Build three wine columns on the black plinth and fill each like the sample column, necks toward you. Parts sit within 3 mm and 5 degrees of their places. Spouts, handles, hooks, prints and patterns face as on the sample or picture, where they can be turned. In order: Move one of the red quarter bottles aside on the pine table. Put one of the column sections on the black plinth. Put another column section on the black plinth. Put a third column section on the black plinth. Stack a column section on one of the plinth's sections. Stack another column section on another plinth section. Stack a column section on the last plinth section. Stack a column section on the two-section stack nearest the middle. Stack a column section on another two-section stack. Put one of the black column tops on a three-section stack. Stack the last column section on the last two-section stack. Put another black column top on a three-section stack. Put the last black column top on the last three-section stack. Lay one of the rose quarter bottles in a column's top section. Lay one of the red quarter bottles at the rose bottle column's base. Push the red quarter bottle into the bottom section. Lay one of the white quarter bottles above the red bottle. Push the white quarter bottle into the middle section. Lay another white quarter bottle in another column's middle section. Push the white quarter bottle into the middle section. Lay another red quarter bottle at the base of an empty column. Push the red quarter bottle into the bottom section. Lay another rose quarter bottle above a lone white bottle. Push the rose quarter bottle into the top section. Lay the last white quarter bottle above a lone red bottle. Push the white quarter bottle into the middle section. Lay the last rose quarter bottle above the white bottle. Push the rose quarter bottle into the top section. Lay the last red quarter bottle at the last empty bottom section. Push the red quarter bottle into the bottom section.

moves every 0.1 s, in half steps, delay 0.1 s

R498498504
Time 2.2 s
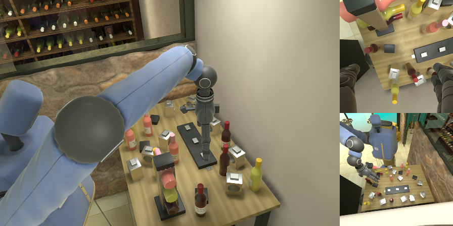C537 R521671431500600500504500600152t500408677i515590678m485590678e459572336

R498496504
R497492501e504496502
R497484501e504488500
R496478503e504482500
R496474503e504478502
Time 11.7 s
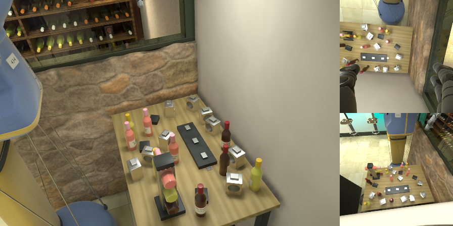C537 R458571554500600500468500595152t500410677i515588678m485588678e434472443

R540546476t500511500i500489500m500489500
R552562469t500509499i500490499m500490499
R558570464498502499500t500507499i500489499m500489499e542538483
R558574464t500506500i500489500m500489500e540538484
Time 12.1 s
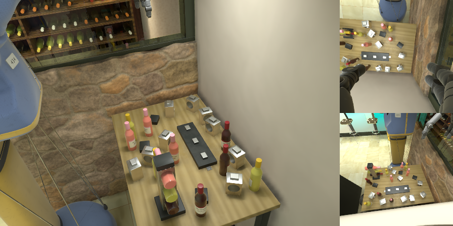C537 R470584547500600500469500595126t500424677i515572678m485572678e442479439

R555574466t500506500i500488500m500488500e542540485
R554574463500500500500t500507500i500488500m500488500e542544483
R556574464t500508500i500488500m500488500e542546483
R558574464t500508500i500488500m500488500e539546486
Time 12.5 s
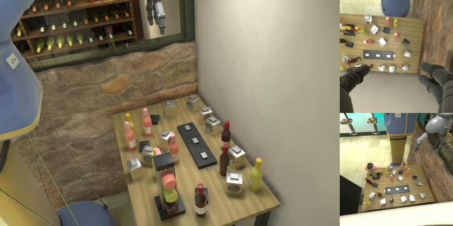C537 R483601539499600499469500595103t500432677i515558678m485558678e451487435

R560574463498502499500t500509500i500488500m500488500e539548488
R558574462t500509500i500488500m500488500e536548489
R556574464t500510500i500488500m500488500e534548489
R558574464t500510500i500488500m500488500e534550489
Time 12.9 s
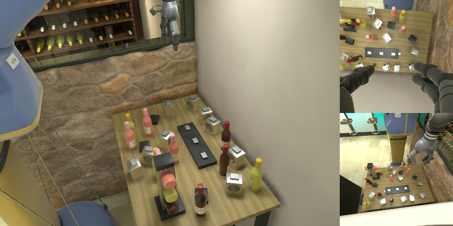C537 R497619530498600499469501595077t500444677i515543678m485543678e458497432

R558572462501502498500t500510500i500488500m500488500e534550491
R558574462t500512500i500489500m500489500e536556489
R556574462t500512500i500495500m500495500e545576481
R557574460t500512500i500496500m500496500e543578481
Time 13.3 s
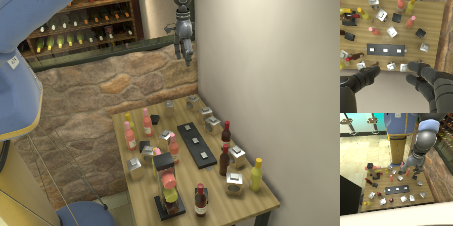C537 R511635522498600499470501595050t500458677i515530678m485530678e466509428

R557574460501502498500t500512500e541582478
R554572461t500504499i500495499m500495499e539582478
R552576461t500503500i500499500m500499500e533576484
R552576461t500504499i500498499m500498499e531580486
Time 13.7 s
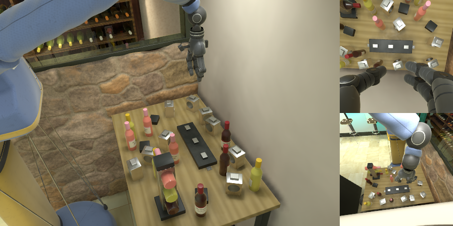C537 R524653512498600499471500596038t500467676i515527678m485527678e474525423

R552576461501502498500t500510498i500494499m500494499e530586483
R552578461t500501500i500500501m500500501e524578488
R554576461501502496500t500499501i500503501m500503501e518566495
R551576464e518576495
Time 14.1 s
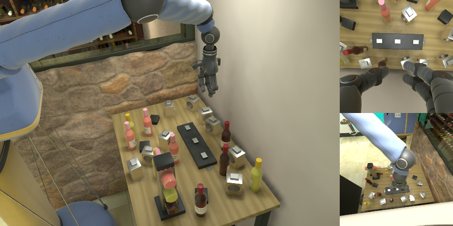C537 R537670504499600500472500596032t500471676i515526678m485526678e479541420

R552578463e518586495
R552578463501502498500
R551574464
R546570467501502496500
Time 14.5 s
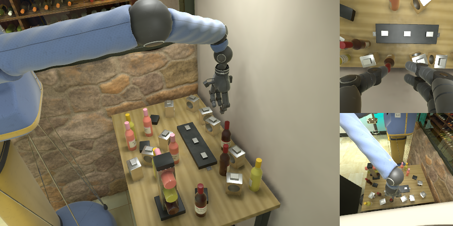C537 R549688495499600500473500596035t500470677i515528678m485528678e482557419

R536556475e507564506
R523540484e505560504
R508518492e503538505
Re501518504
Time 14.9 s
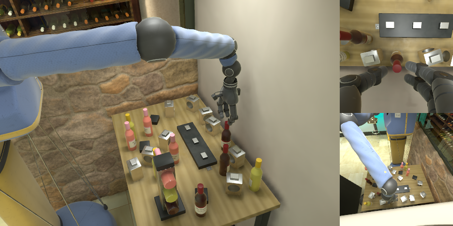C537 R555698491500600500474500597035t500470677i515528678m485528678e483567419

R497496503
hold
R499496502t500504500i500496500m500496500
R498510501t500505500i500495500m500495500
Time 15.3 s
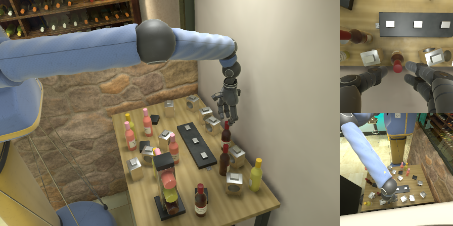C537 R555698491500600500474500597034t500471677i515528678m485528678e483567419

R495524503500502500500t500505500i500495500m500495500
R495534503t500505500i500495500m500495500
R495538503t500505500i500495500m500495500
R497534503t500505500i500495500m500495500
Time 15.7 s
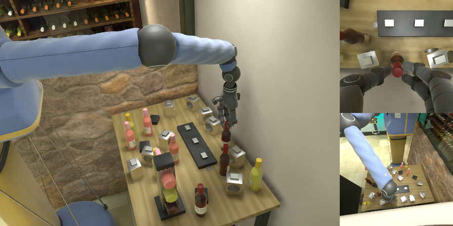C537 R555706491500600500475500597021t500478677i515521678m485521678e483572420

R495526503t500505500i500495500m500495500
R496518501t500499500i500495500m500495500
R496508501501500498500t500499500i500495500m500499500
R496504501t500504499i500498499m500497499
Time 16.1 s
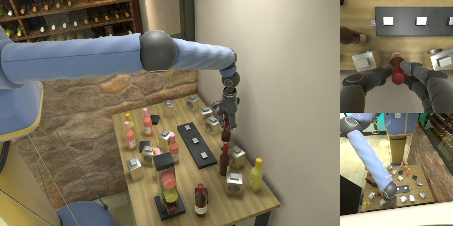C537 R555710491500600501475500597014t500479677i515516678m485517678e483575421

Rt500514495i500494497m500493497
Rt500520492i500489495m500487495
Rt500521491i500487494m500486494
Rm500486494
Ri500487495
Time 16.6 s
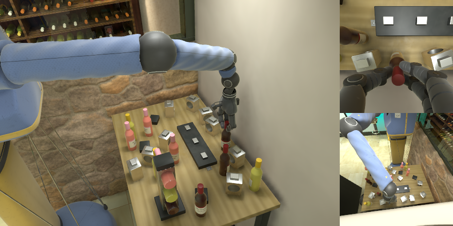C537 R555711491501600501475500597010t500483676i515515677m485516677e483576421

R497496503
R497484503500498500500
R495470503500492500500t500517493i500488496m500488496
R488458505500482500500t500514494i500490496m500489496
R477456508500474500500t500516493i500488495m500487495e499466504
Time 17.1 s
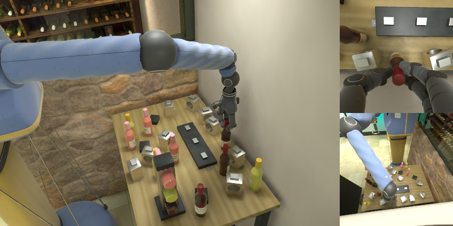C537 R555708492500600501470499596011t500483676i515516678m485517678e483572419

R463458513500468500500t500518492i500486494m500485494
R453456520500464500500i500485494
R443464526500464500500
R438470530501462502500
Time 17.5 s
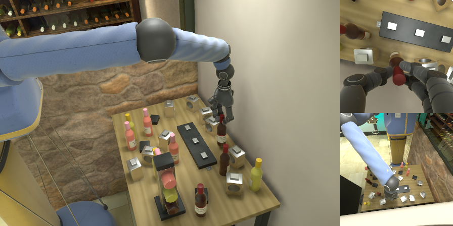C537 R547700495501600501447500585010t500483676i515516678m485516678e483562417

R431476533501462502500i500486494
R426476535502464501500e497472503
R419478538502464501500e497476510
R418480540501462502500e497480512
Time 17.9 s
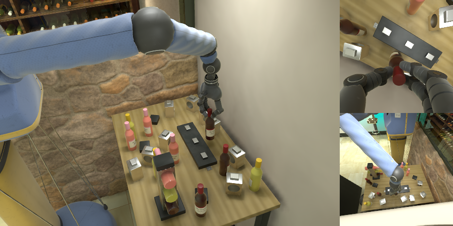C537 R532696502500600502426499567010t500483676i515516678m485516678e482555416

R416484541501462502500e498484516
R415484543504464501500e498484516
R414486547504464501500e497482520
R414488547502462501500
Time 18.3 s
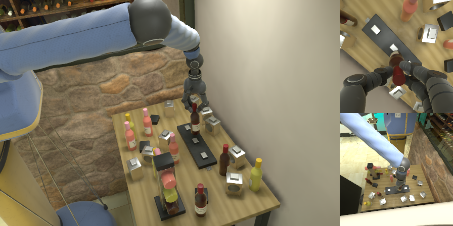C537 R513693511499600504410498543010t500483676i515516678m485516678e481550420

R413488551502462501500
R415490551502464501500
R417492554502462501500e495492546
R420492555501462502500e494490552
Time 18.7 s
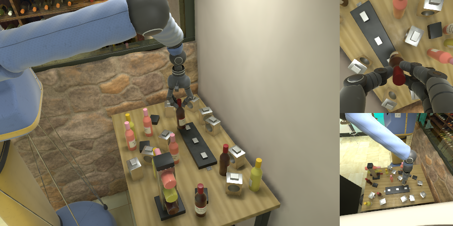C537 R495692522499600504401498515010t500483676i515516678m485516678e480547428

R422492557502462501500e492494558
R422494557502462501500e491494556
R422496555500464500500e489496561
R425498552500464500500e489500563
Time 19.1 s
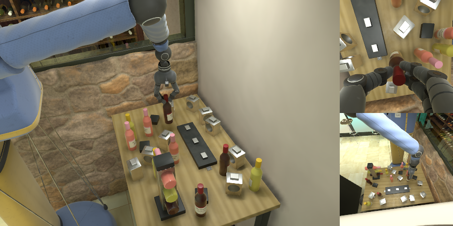C537 R478692534497600504401498486010t500483676i515516678m485516678e478544441

R426502548500464500500e487500563
R426504542500462500500e485502560
R422506534500462500500e484500558
R420508526498464499500e482496557
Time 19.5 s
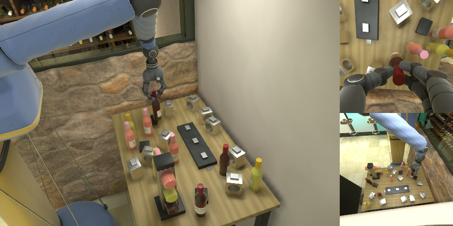C537 R462694544497600503409498459010t500483676i515516678m485516678e474543455

R419510517498464499500
R415512508498462499500
R415514501498462499500
R415516499496464501500e482506551
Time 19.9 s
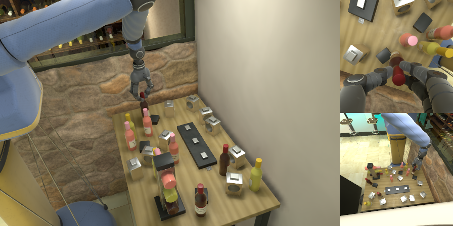C537 R444697547497600500424498435010t500483676i515516678m485516678e471543466

R419516494496464501500e480504550
R423518493498462501500e478504550
R432518491498464501500
R446518493498468501500
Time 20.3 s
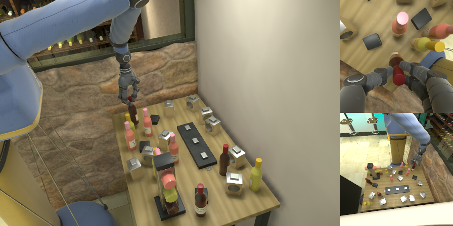C537 R427703545497600497446496416010t500483676i515516678m485516678e466543477

R466518495498474501500
R484514498498482501500
R492506500
R496498501500498500500
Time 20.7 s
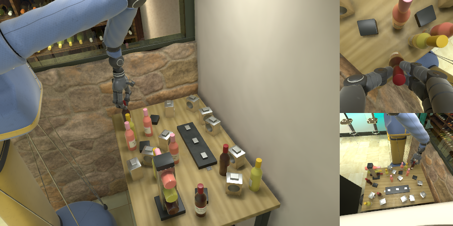C537 R421707544497600495461494408010t500483676i515516678m485516678e464546481

hold
R498494499
hold
hold
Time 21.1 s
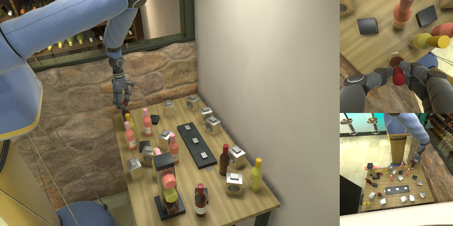C537 R421707544498600495461495408010t500483676i515516678m485516678e464546481

R495494503
hold
hold
hold
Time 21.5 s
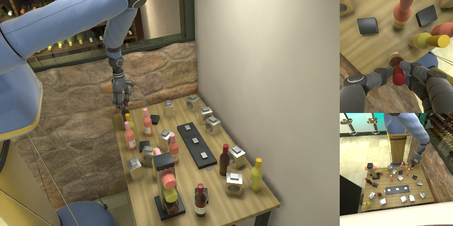C537 R420707544497600495461495408010t500483676i515516678m485516678e464546481

R498496501
R498500499
R496504499502498499500
R496506499
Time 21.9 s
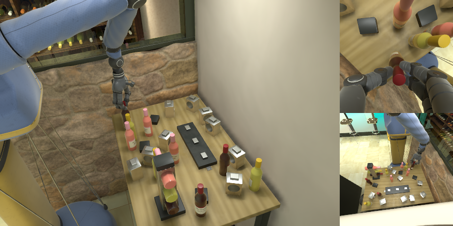C537 R420708544498600496461495408010t500483676i515516678m485516678e464546481

R498504499
R498504501
R498504501
R498502501
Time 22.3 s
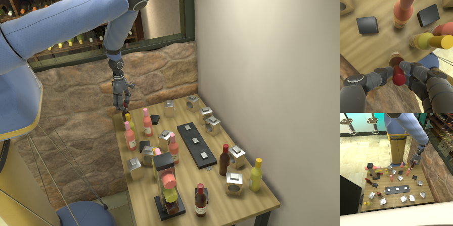C537 R420710544498600496462496408010t500483676i515516678m485516678e465548481

R498500501
hold
hold
R498498499t500509496i500493497m500492497
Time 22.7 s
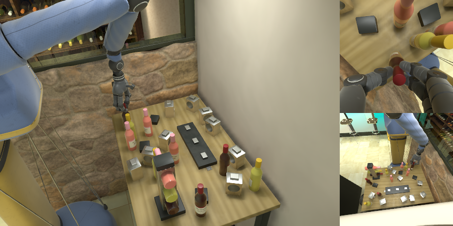C537 R420711544498600497462496408010t500483676i515516678m485516678e465549481

Rt500501500i500499500m500499500
Rt500498500i500501500m500501500
Rt500497500i500502500m500503500
Rt500497500i500503500m500504500
Rt500492500i500508500m500508500
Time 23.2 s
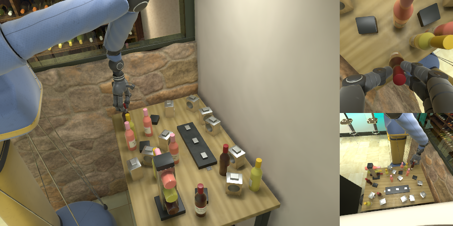C537 R420711544498600497462496408017t500480676i515518678m485520678e465549481

Rt500498500i500504500m500503500
R498480501t500492500i500510500m500508500
R498458501t500485500i500515500m500514500
R498452501500504500500t500477500i500522500m500521500e497460487
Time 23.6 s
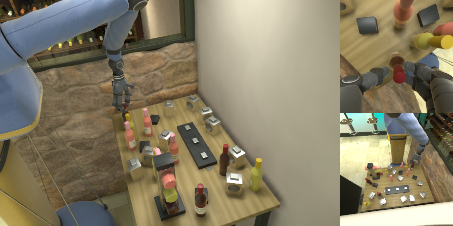C537 R421706544498600497462496408038t500470676i515530678m485530678e465545480

R498460499500508500500t500475500i500525500m500525500e500470485
R512464493501516498500t500481500i500519500m500520500
R527468487500526500500
R546472477498532499500
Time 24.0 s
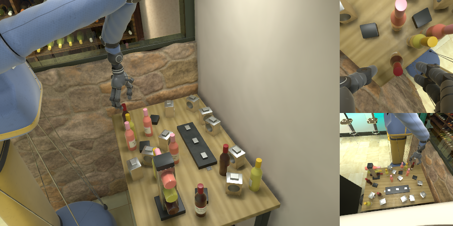C537 R424698542498600497451497413088t500444677i515554678m485555679e466539474

R563478468498536499500
R575484463499536498500i500501500
R582488458499536498500e523494432
R587492458498538499500e525500426
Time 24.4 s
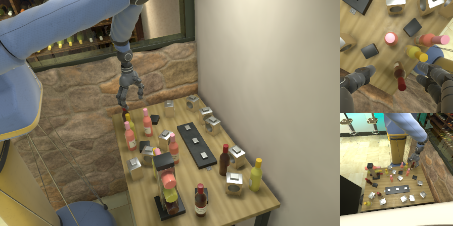C537 R440695534498600497429496430090t500443677i515555678m485556678e471538459

R588496458498538499500e525506426
R590500454499536498500e522510429
R592502453499536498500e523522425
R590504452499536498500e528548414
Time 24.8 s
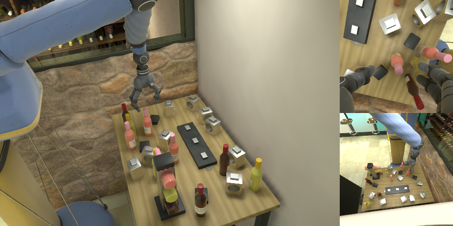C537 R461695524497600497412496453090t500443677i515556678m485556678e476540443

R590506452499536498500e524548422
R590512452499536498500e516532436
R590514454499536498500e511524447
R584516453499536498500e509528453
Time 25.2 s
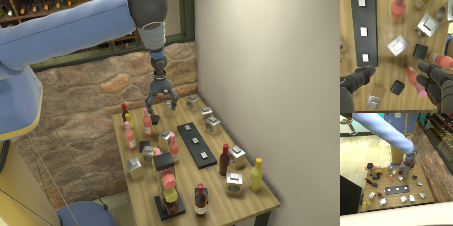C537 R482698513497600497402496479090t500443677i515556678m485556678e480547427

R582518452499536496500e510540449
R584518453499536496500e511558437
R582520452501536496500e509556446
R582520450501538496500
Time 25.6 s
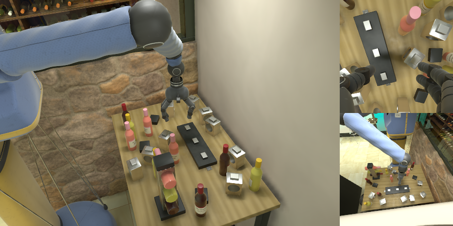C537 R501703502497600498400498507090t500443677i515556678m485556678e482557415

R579518454499536496500
R579516454499536498500
R581516454501538498500
R584516453501538496500
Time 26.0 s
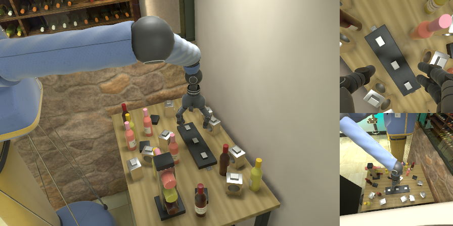C537 R519707492497600498406498535090t500443677i515556678m485556678e483564407

R582516452499536496500
R580514452499536496500e501530496
R582514452501536496500e501528496
R581514454501536496500
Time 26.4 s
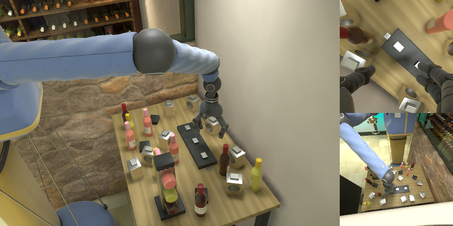C537 R538711481499600499420499560090t500443677i515556678m485556678e483569405

R579514454499538496500
R579514455499536496500
R574516456501534498500
R560514465501528498500
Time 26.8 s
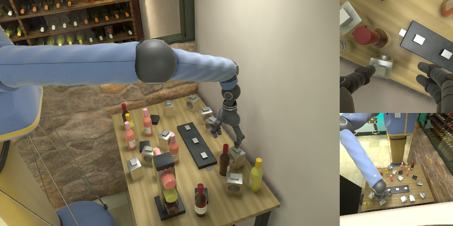C537 R554715472499600499437500577090t500443677i515556678m485556678e483575405

R540514476501520496500
R520506489501512496500
R503500497
hold
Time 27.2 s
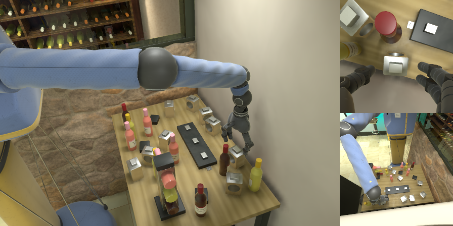C537 R563718467500600501448499585090t500443677i515556678m485556678e483581407

hold
hold
R499510502498502499500t500502500i500499500m500499500
R500524500t500505500i500495500m500496500
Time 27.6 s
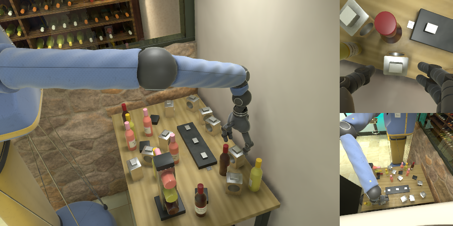C537 R563719467500600500448500586090t500443677i515556678m485556678e483582408

R499534502
R500536500t500505500i500495500m500496500
R496534499t500505500i500495500m500495500
R498526499501502498500t500505500i500495500e499526520
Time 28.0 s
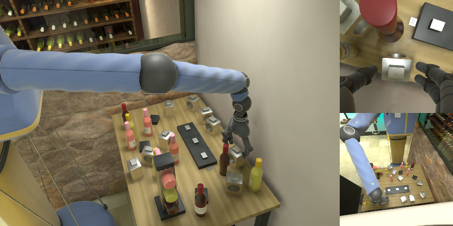C537 R563727467500600500449500586078t500449677i515550678m485551678e483588411

R496516501t500505500i500495500m500495500
R495508503t500505500i500495500m500495500
R496502501t500505500i500495500m500495500
Rt500505500i500495500m500495500
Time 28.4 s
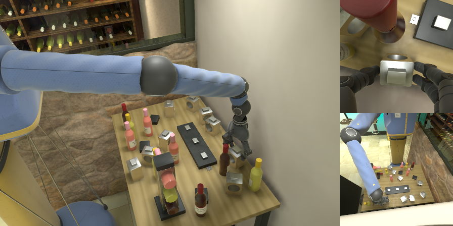C537 R563730467501600500449500586067t500455677i515544678m485545678e483589411

Rt500499500i500499500m500495500
Rt500501500m500499500
Rt500509499i500494499m500495499
Rt500518497i500488498m500489498
Rt500523495i500483497m500484497
Rt500521495i500483497m500484497
Rt500522495i500481497m500482497
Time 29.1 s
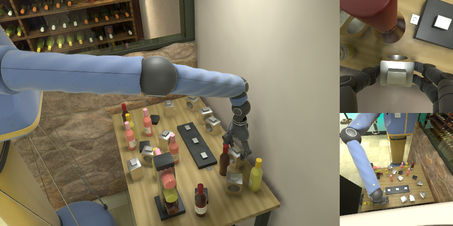C537 R563730467501600500449500586062t500458677i515543678m485543678e483589411

R495494503
hold
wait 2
R495474503
R488450507499502498500
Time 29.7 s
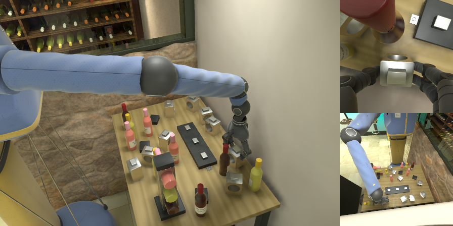C537 R563730467501600500449500586062t500458677i515542678m485543678e483588411

R470430517499506498500
R449422527497508497500
R428424534497508497500
R416436533497508497500e500458471
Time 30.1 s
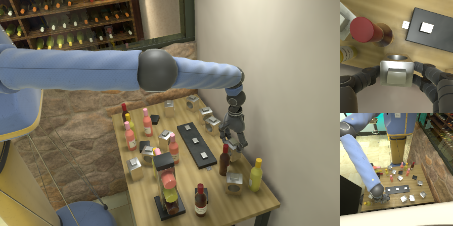C537 R555715471504600498453503588062t500458677i515542678m485543678e483577402

R409460522498510499500
R405482515501512502500
R407508505503514505500
R420530496502514507500
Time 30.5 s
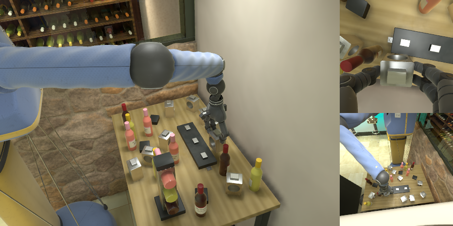C537 R536709475505600498461504592062t500458677i515542678m485543678e481574392

R445542495502512507500
R469540498503510505500e499526498
R484524500501506502500
hold
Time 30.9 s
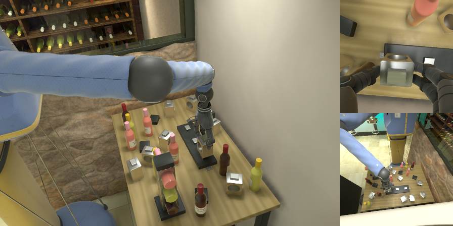C537 R526718474501600499469501595062t500458677i515542678m485543678e481578390

hold
hold
R498496501
R498500501
